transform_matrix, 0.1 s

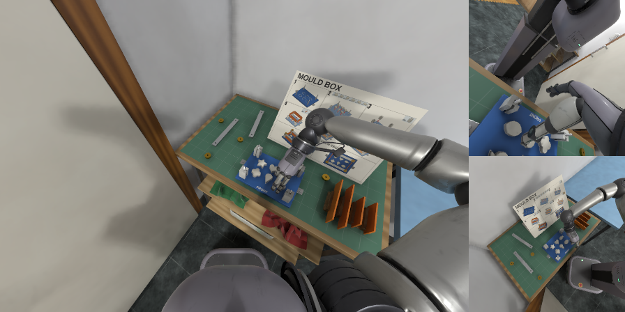R 356 -166 894, 0 0 -100, -71 70 0, 81, tips 12 -10 103, 20 89 104, 5 89 106, -8 34 55. Base. Head 0 54. Camera 124 -3 1350, 58 0 -81, 0 -100 0
matrix: -0.705 -0.710 -0.002 0.356 -0.710 0.705 0.001 -0.166 0.001 0.002 -1.000 0.894; gripper: 0.081; thumb: 0.012 -0.010 0.103; index: 0.020 0.089 0.104; middle: 0.005 0.089 0.106; ring: -0.008 0.034 0.055
base: 0.000 0.000 0.000
head: -0.001 0.949

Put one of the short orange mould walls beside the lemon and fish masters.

matrix: -0.704 -0.710 -0.002 0.355 -0.710 0.704 0.000 -0.165 0.001 0.001 -1.000 0.894; thumb: 0.013 -0.010 0.103; middle: 0.005 0.090 0.105
base: -0.021 -0.014 -0.103
